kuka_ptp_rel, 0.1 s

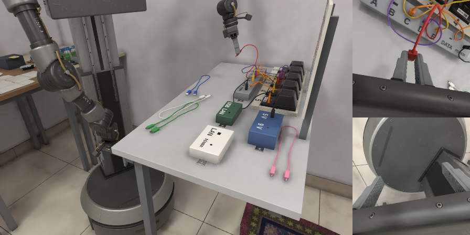R joints 21 -3 -123 38 -27 -16 8, 130 -71 506, -20 6 -98, -76 -64 11, 110. L joints 3 109 -71 126 -5 -26 -38, 233 593 954, 29 15 -94, 70 -71 11, 15. Torso joints 856. Base. Camera 1084 -253 1239, -76 43 -48, 51 86 -4

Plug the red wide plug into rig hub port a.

L: PTP_REL {A1 0.18, A2 -0.93, A3 -5.71, A4 -3.14, A5 9.24, A6 1.03, A7 -7.73}
L: GRIP(0.2)
